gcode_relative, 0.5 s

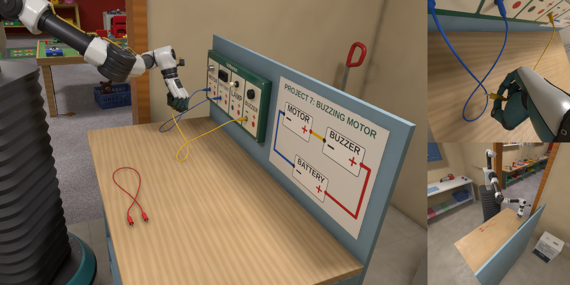R 289 -599 921, 0 28 -96, -40 -88 -25, 1, tips 18 34 106, 19 56 107, 7 45 63, -10 43 56, -22 42 51. Base. Camera -1025 -903 1464, 89 9 -45, 13 -99 5

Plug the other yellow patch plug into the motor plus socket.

G91 G1 X43.1 Y-42.9 Z32.8 A-13.4 B-18.3 C-27.6 S0.0
M100 (thumb) 0.1 -1.2 0.2
M100 (index) 0.0 0.9 0.7
